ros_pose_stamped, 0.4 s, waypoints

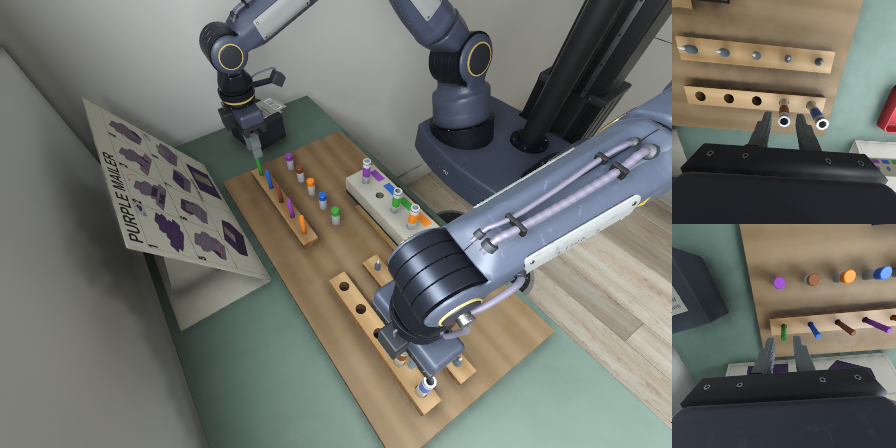R 560 -342 120, 0 0 -100, 6 100 0, 26. L 594 189 116, 0 0 -100, 6 100 0, 34. Camera 742 252 611, -33 -50 -80, -80 59 -4
right_pose: {position: {x: 0.5597, y: -0.3416, z: 0.1203}, orientation: {x: 0.030, y: 1.000, z: 0.002, w: 0.002}}
right_gripper: {position: 0.0257}
left_pose: {position: {x: 0.5935, y: 0.1889, z: 0.1165}, orientation: {x: -0.031, y: -1.000, z: -0.001, w: 0.002}}
left_gripper: {position: 0.0341}

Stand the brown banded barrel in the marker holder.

right_pose: {position: {x: 0.5597, y: -0.3418, z: 0.1203}, orientation: {x: 0.030, y: 1.000, z: 0.002, w: 0.002}}
left_pose: {position: {x: 0.5935, y: 0.1889, z: 0.1025}, orientation: {x: -0.039, y: -0.999, z: 0.002, w: -0.001}}
